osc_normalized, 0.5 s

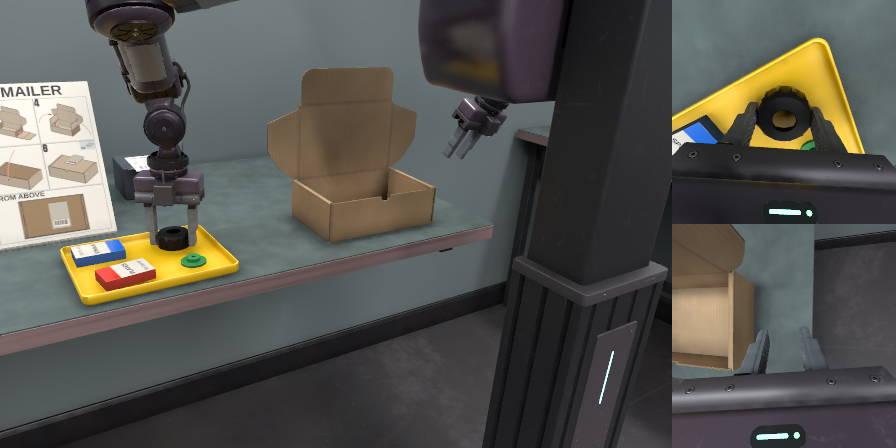R 413 -234 133, 41 22 -89, 11 -98 -19, 34. L 452 386 22, 0 0 -100, -50 -87 0, 58. Base. Camera -514 631 447, 79 -48 -37, -50 -86 4

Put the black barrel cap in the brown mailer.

[0.000, 0.000, 0.000, 0.000, 0.000, 0.000, 0.38, -0.120, -0.461, 0.511, -0.002, 0.003, -0.087, 0.12, 0.000, 0.000, 0.000]
